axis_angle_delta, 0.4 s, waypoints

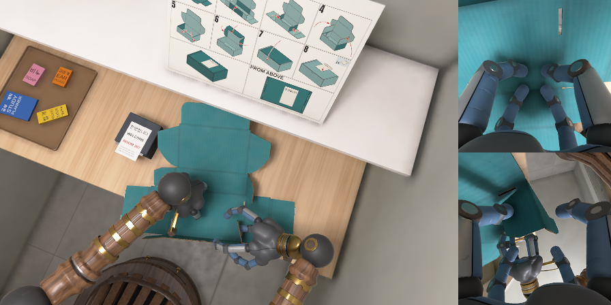R 558 -270 81, -15 75 -65, -53 49 69, 101, tips 0 -61 179, 60 0 179, 0 60 179, -60 0 179. L 617 -96 21, 0 0 -100, -79 61 0, 38, tips 0 29 179, 30 0 179, 1 -29 179, -29 0 179. Base. Camera 573 -261 1134, 21 8 -97, 35 -94 0

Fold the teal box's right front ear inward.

right position: -2.7 3.1 -0.3; rotation: 0.07 -0.07 1.00 1.7; thumb: 0.0 0.1 0.0; index: 0.0 0.0 0.0; middle: 0.0 0.0 0.0; ring: 0.0 0.0 0.0
left position: -0.5 0.2 -1.4; rotation: 0.53 0.80 -0.27 0.1; gripper: 4.5; thumb: 0.0 0.5 0.3; index: 0.6 -0.3 0.2; middle: 0.2 -0.2 0.1; ring: 0.0 0.0 0.0
base: 0.0 0.0 0.0
